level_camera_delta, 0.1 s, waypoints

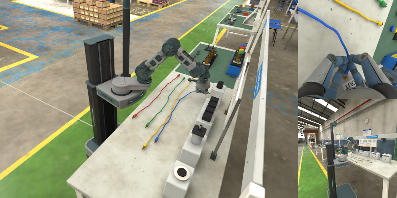R 476 798 1218, 28 83 48, 84 -46 30, 2, tips 0 -8 157, 14 0 159, 0 13 157, -12 0 158. Base. Camera 866, 5 60 80, 100 -8 0

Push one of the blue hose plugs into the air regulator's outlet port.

R504500497501500501498t500520487i468500477m500470479r531500477 B499500500
